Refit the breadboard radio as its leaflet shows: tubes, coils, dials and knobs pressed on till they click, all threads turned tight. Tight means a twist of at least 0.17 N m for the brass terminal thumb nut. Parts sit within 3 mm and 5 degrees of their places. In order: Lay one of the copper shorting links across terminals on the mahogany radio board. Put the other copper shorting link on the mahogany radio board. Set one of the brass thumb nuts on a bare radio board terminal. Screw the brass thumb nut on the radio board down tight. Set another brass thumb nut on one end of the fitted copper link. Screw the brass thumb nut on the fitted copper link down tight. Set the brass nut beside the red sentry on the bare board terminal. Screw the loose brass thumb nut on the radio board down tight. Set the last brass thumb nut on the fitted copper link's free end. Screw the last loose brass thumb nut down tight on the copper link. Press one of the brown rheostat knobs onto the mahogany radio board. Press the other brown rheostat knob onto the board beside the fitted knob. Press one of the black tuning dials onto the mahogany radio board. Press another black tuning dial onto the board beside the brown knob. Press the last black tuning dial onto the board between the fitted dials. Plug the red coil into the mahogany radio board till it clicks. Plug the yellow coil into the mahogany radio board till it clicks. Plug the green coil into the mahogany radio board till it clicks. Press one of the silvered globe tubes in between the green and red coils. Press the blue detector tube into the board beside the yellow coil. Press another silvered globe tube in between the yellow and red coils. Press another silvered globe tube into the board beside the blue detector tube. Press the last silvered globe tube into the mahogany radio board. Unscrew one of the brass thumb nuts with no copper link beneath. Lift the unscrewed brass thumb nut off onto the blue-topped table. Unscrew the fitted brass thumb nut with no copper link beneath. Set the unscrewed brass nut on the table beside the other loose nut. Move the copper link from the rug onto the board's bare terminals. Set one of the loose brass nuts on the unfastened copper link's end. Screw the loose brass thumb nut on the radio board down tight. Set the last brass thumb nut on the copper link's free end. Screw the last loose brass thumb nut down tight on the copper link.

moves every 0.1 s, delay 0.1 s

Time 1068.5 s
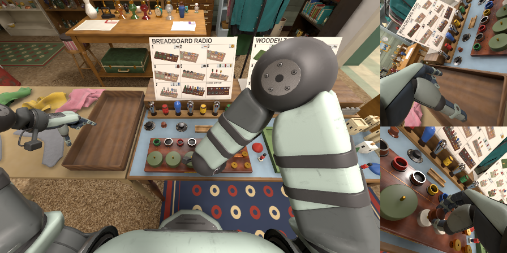C553 R520635316499600501526500597016t512524604i520554605m505552605r491536547e533527292 L405604321500600500449500414061t512511603i513411604m505464562r491466555e428512277

R502501499
hold
hold
hold
R500505500501500501500e502506505
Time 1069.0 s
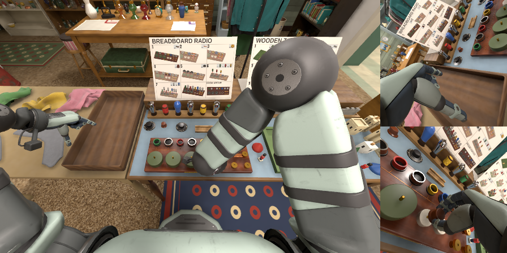C553 R520635316499600501526500597016t512524604i520554605m505552605r491537547e533527292 L405604321500600500449500414061t512511603i513411604m505464562r491466555e428512277

R500509501502500502500e502511509
R500509501e502512509
R500508500e503510508
R500507499e501508506
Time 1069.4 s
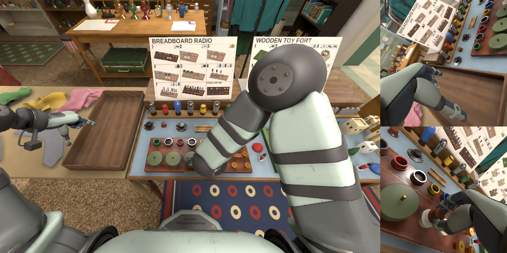C553 R520638317497600502526499597016t512524604i520554605m505552605r491537547e534530295 L405604321500600500449500414061t512511603i513411604m505464562r491466555e428511277

R501507499e499506504
hold
hold
hold
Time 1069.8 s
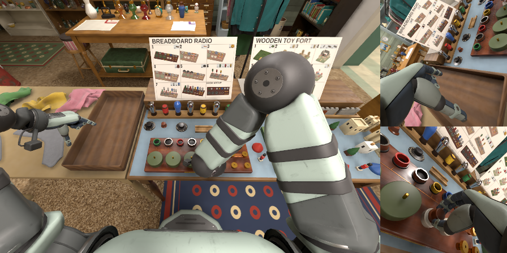C553 R520640317497600502526499597016t512524604i520554605m505552605r491537547e534533297 L405604321500600500449500414061t512511603i513411604m505464562r491466555e428512277

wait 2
R501503499t503525490i498486495m500489495e502504503
R501506499t504532485i497482493m500486493e504508506
R500508498m499485493e504510507
R500507498t504529487m499486494e503510506
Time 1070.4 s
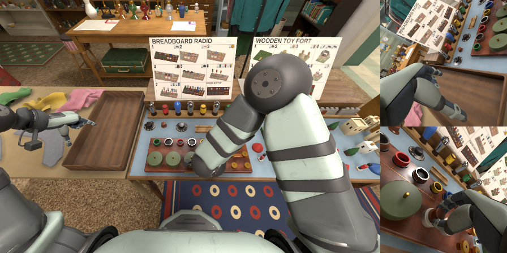C553 R520642317497600502526499597015t511525604i519554605m506552605r491537547e535536299 L405604321500600500449500414061t512511603i513411604m505464562r491466555e428512277

R500507498t504524491i499485495m499489496
R501509497t505527489i499483494m500487495
R500511497t505530486i498482493m500486494
R500513496t505532485i497482493m500485493
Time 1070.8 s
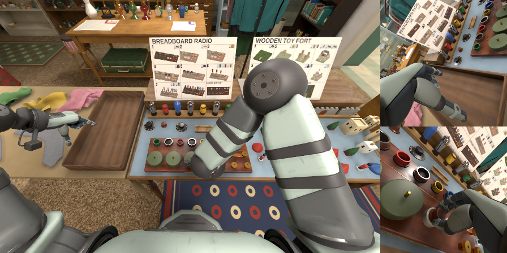C553 R520642317497600503526497597015t511525604i520553605m504552604r491537547e535537300 L405604321500600500449500414061t512511603i513411604m505464562r491466555e428512278

hold
R500511496
R500505497
R500499499
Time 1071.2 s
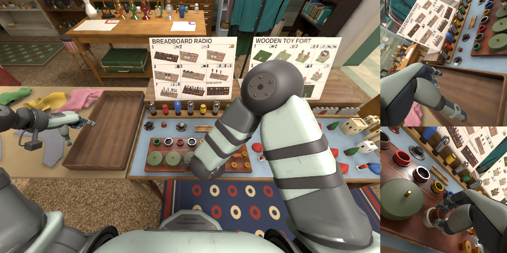C553 R520642317498600504526497596015t510525604i520553605m505552603r491537547e535537300 L405604321500600500449500414061t512511603i513411604m505464562r491466555e428512278

R501497499
R501496499
R500496499
hold
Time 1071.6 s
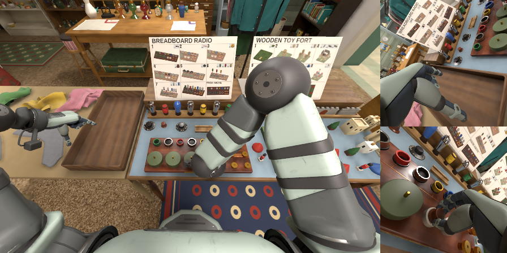C553 R520642316497600502526499597015t511525604i521553605m505551605r491537547e536536299 L405603321500600500449500414061t512511603i513411604m505464562r491466555e428511277

hold
R500497499t503517494i498491497m500492496
R500498499t500501500i500499500m500499500
Rt500499500i500501500m500501500
R500497499500499500500
R500489502500497500500t500501499i500501499m500501499
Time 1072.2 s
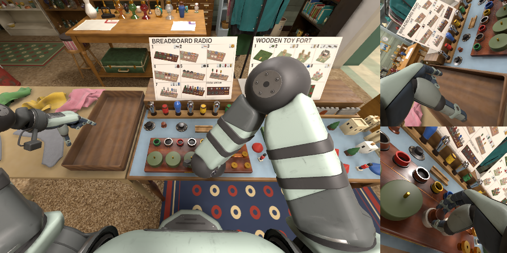C553 R520641317497600503526498597020t511522605i521555606m505553605r491537547e535536299 L405603321500600500449500414061t512511603i513411604m505464562r491466555e428511277

R499482508500493500500t500501499
R496481521499484500500t500497499i500505500m500504500
R493485535498476500500t501493500i500508500m500508500r500499504
R492487546499471499500t501492501i499508501m500509501e555494498
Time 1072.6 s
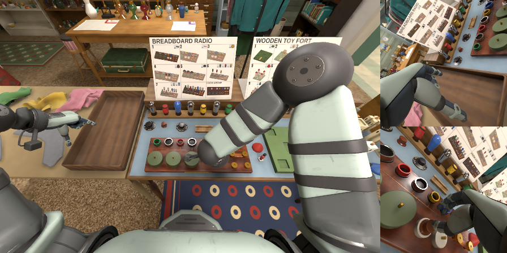C553 R518633326497600501505499600027t511519604i521559605m505557605r491536548e551530299 L405604321500600500449500414061t512511603i513411604m505464562r491466555e428512277

R491489550500468499500t501495501r500499504e547500498
R489491551500466500500t501498500r500499504
R490494551500467500500t501500500i500501500r500499504
R491499548500469500500r500499503
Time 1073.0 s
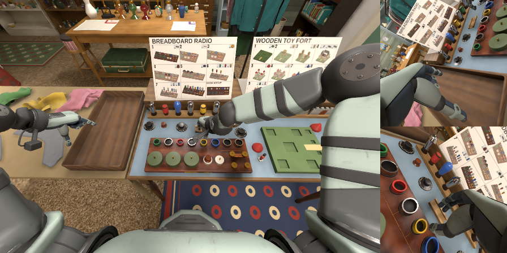C553 R514629347499600501460499592036t512514604i520564606m505563605r491535554e567533299 L405604321500600500449500414061t512511603i513411604m505464562r491466555e428512277

R492504542500473499500
R493507532500478499500
R494508523501483500500
R497506512501490501500
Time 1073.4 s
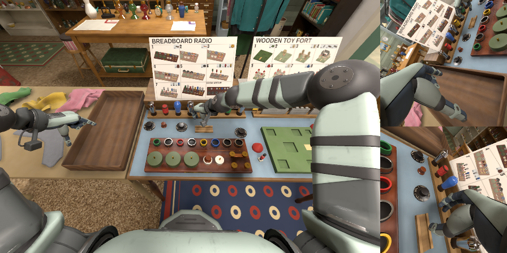C553 R511631361500600501434500575037t512515604i520564606m505563605r491534555e567539302 L405604321500600500449500414061t512511603i513411604m505464562r491466555e428512277

hold
hold
hold
hold
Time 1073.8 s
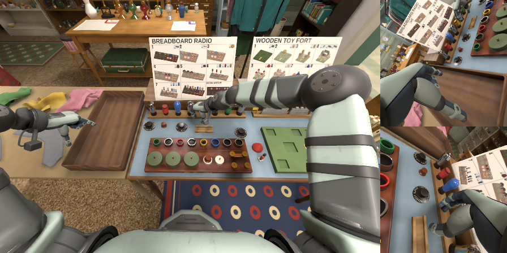C553 R510632363499600501430499571037t512515604i520564606m505563605r491534555e566542304 L405604321500600500449500414061t512511603i513411604m505464562r491466555e428511277

hold
R500500499
hold
hold
R500501499
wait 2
B501503500
B502513500
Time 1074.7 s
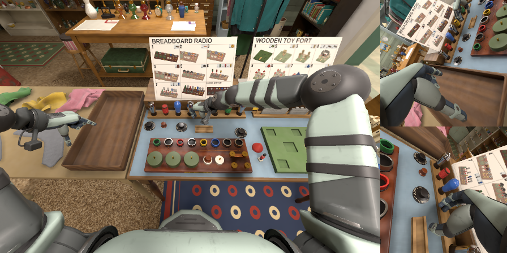C553 R510632363499600501430499572037t512515604i520564606m505563605r491534555e566542304 L405604321500600500449500414061t512511603i513411604m505464562r491466555e428512277

B504526500
B506539500
B508550501
B510556501
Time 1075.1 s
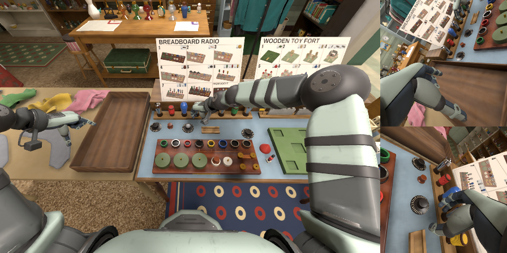C553 R510632363499600501430498571037t512515604i520564606m505563605r491534555e565542304 L404603321499600500449500414061t512511603i513411604m505464562r491466555e427512277

B510557500
B509554500
B508547500
R504499498500500500500 B506537501
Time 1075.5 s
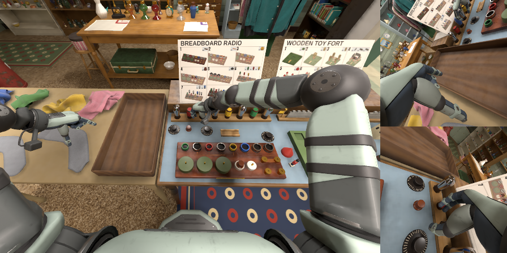C553 R511632363500600501430499571037t512515604i520564606m505563605r491534555e571542303 L406604321500600500449500414061t512511603i513411604m505464562r491466555e434511276

B504525500
B502511500
hold
hold
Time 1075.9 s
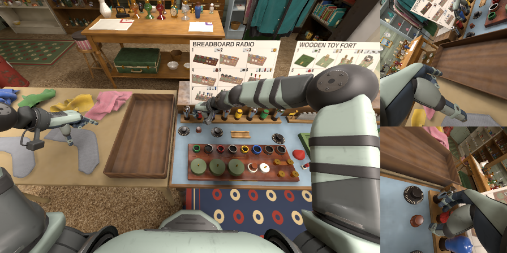C553 R514631363500600501430499572037t512515604i520564606m505563605r491534555e572541303 L408603321499600500449500414061t512511603i513411604m505464562r491466555e435510276

hold
hold
hold
hold
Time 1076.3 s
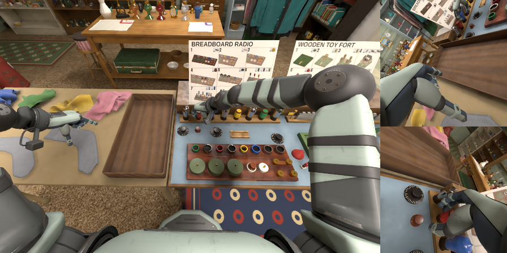C553 R513631363500600501430499572037t512515604i520564606m505563605r491534555e571541303 L407603321500600500449500414061t512511603i513411604m505464562r491466555e434510276

hold
hold
hold
hold
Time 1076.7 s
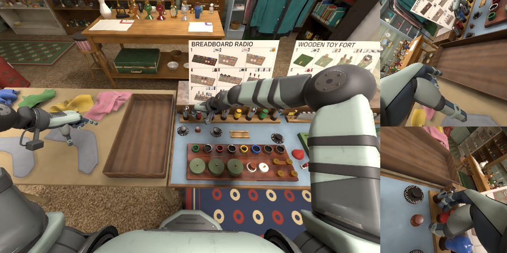C553 R513631363500600501430499572037t512515604i520564606m505563605r491534555e570541303 L407603321499600500449500414061t512511603i513411604m505464562r491466555e433510276

R500506499
R501512499
R501514499
R501512499500500501500
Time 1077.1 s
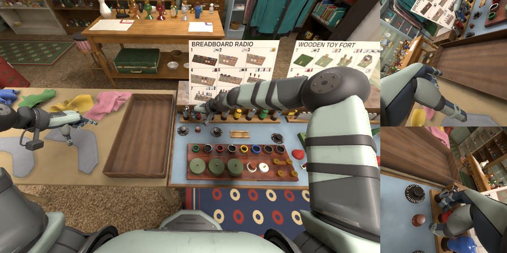C553 R513634363500600501430499572037t512515604i520564606m505563605r491534555e570543304 L407603321500600500449500414061t512511603i513411604m505464562r491466555e433510276

R501507499
hold
R501501499
hold
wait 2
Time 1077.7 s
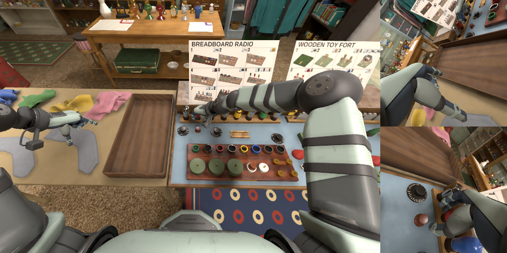C553 R513637363499600501430499572037t512515604i520564606m505563605r491534555e570545305 L407603321500600500449500414061t512511603i513411604m505464562r491466555e433510276

hold
R502500499
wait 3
R501509499
R501517498
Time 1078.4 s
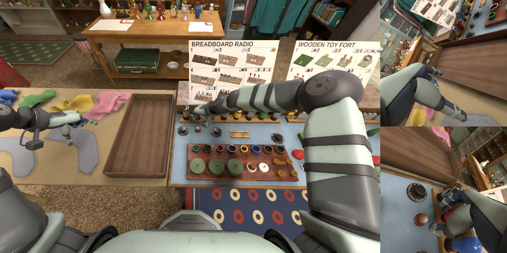C553 R513637363499600501430499572037t512515604i520564606m505563605r491534555e570545305 L407603321500600500449500414061t512511603i513411604m505464562r491466555e433510276

R500522498
R500521498
R501520498
R501519499
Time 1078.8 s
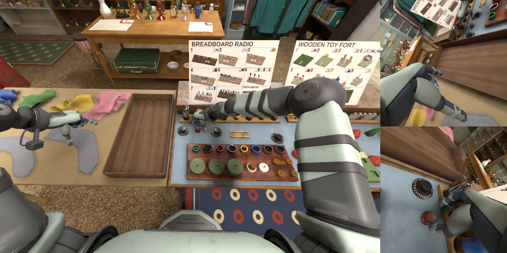C553 R513646363499600501430499572037t512515604i520564606m505563605r491534555e569550307 L407603321500600500449500414061t512511603i513411604m505464562r491466555e433510276

R501515499
R501510499
R501505499
hold
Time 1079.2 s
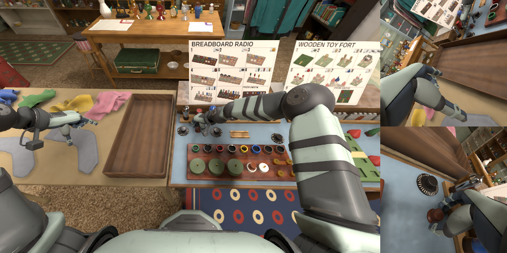C553 R513651363499600501430499572037t512515604i520564606m505563605r491534555e568555308 L407603321500600500449500414061t512511603i513411604m505464562r491466555e433510276

hold
R501500499500501500500t500502500i500497500m500498500
R501500499500502500500t500505500i500493500m500495500
Rt500509500i500490500m500491500
Rt500511500i500492500m501490500
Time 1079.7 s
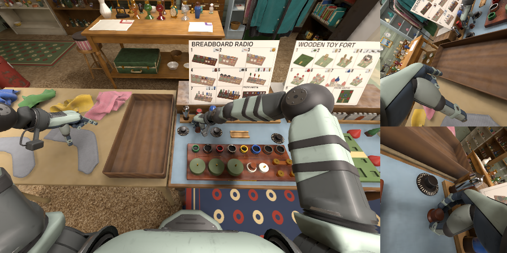C553 R513651363499600501432499573030t512518604i520560606m505560605r491534555e567555308 L407603321500600500449500414061t512511603i513411604m505464562r491466555e433510276

Rt500510500i500493500m501495500
Rt500498500i500498499m500495500
Rt501505498i499494498m500497498
Rt502512496i499492497m499494497r500500498
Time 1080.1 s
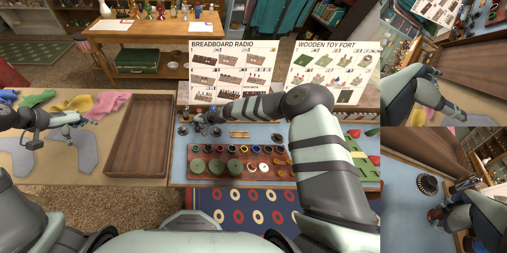C553 R513651363499600501432499573020t512521605i520554605m505553606r491534555e567555308 L407603321500600500449500414061t512511603i513411604m505464562r491466555e433510276

Rt502520494i499491498m499494497
R501499499t502518495r500500498
R502489498501499500500i498490497m500494498r500500498
R504478497i497489496r500500498
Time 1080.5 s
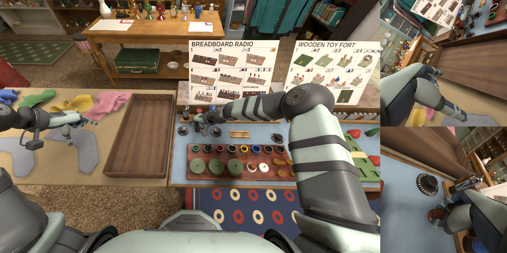C553 R513651363499600501431499573016t512524604i521555606m505552605r491534553e567555308 L407603321500600500449500414061t512511603i513411604m505464562r491466555e433510276

R512470491500499500500r500500498
R521468482
R532471475t503516495r500500498e528472482
R539477470
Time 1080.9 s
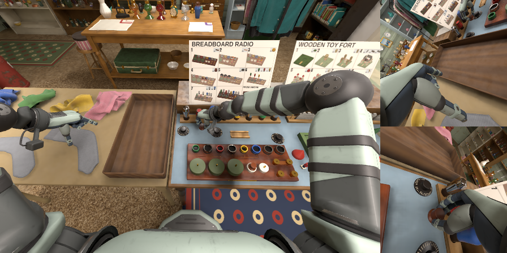C553 R519638358499600501430498572016t512524604i520554606m505552605r491534551e573545304 L407603321500600500449500414061t512511603i513411604m505464562r491466555e434510276

R542484467
R543489466i499489497r500501498
R543492466
R543494465
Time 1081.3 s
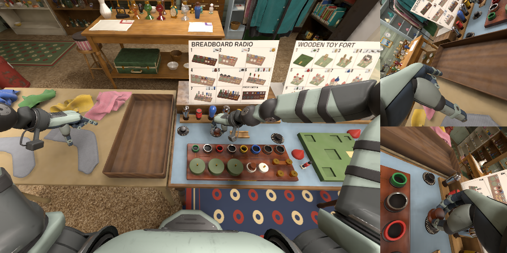C553 R535631344499600502430498572016t512524604i520554606m505552605r491535548e590536293 L407603321500600500449500414061t512511603i513411604m505464562r491466555e433510276

R543497465
R544498465r500501499
R545499465e533502460
R544501466
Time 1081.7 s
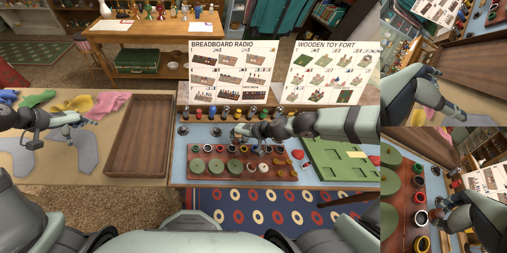C553 R553630330499600502430498572016t512524604i521554606m505552605r491536547e606534278 L407603321500600500449500414061t512511603i513411604m505464562r491466555e433510277

R544502465
R543503466
R540504468e511498461
R535506472e497484478
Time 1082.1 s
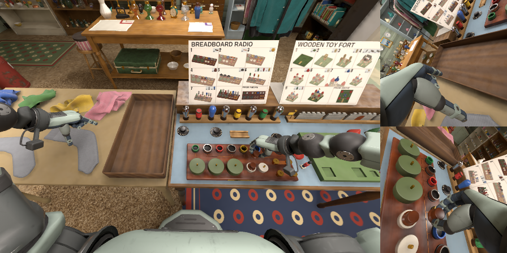C553 R570631316498600502430497571016t512524604i521554606m505552605r491536547e620538257 L407603321500600500449500414061t512511603i513411604m505464562r491466555e433510277

R525510480e491482496
R515513488e492489508
R508510495e495496508
R504505498e497497504
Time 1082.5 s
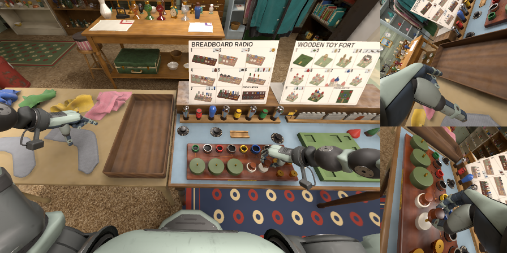C553 R579635309499600501430498571016t512524604i521554606m505552605r491536547e619533251 L407604321500600500449500414061t512511603i513411604m505464562r491466555e433511277

Re498498502
hold
R502501499
R503505500499500503500e500501505
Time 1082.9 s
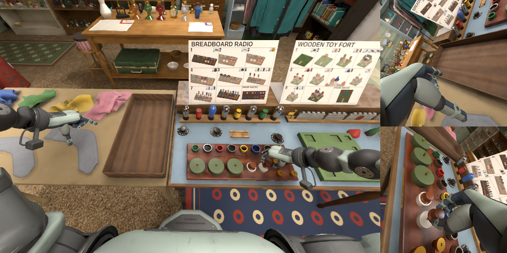C553 R579635309499600501430498571016t512524604i521554606m505552605r491536547e619533252 L407603321500600500449500414061t512511603i513411604m505464562r491466555e433510277

R504509500498500506500e501505508
R504510499e500504509
R503508499500500502500e498501509
R501507499e497499510
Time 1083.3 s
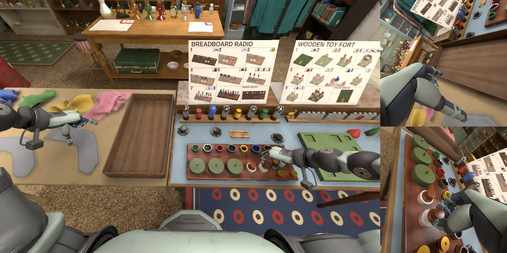C553 R580638309494600499430496571016t512524604i521554606m505552605r491536547e619535254 L407603321500600500449500414061t512511603i513411604m505464562r491466555e433510277

R501507499e496499510
hold
Ri497488496
hold
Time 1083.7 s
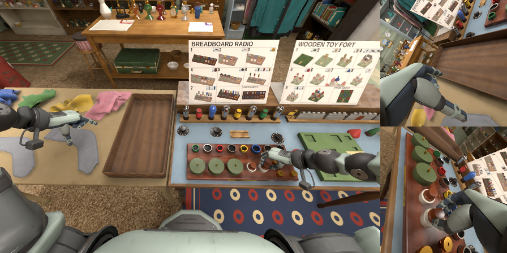C553 R580640309493600500430496572016t512524604i521554606m505552605r491536547e619536257 L407603321500600500449500414061t512511603i513411604m505464562r491466555e433510277

hold
R501504499t503519493i498486495m500493497
R501507499t504529487i498481492m500488494e497499510
R502507498t504531485i497479491m500486493e495498512
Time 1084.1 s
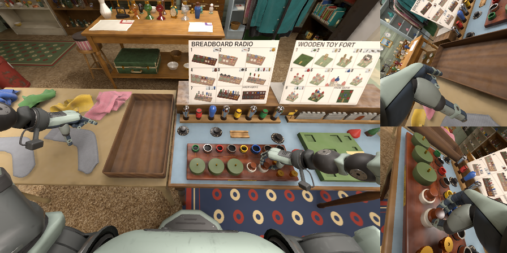C553 R580640309493600500430496572016t512525604i520554606m505552605r491536547e619536257 L407603321500600500449500414061t512511603i513411604m505464562r491466555e433510277

R502507498e495498511
R502507497
R502508496i499480492
R503510496
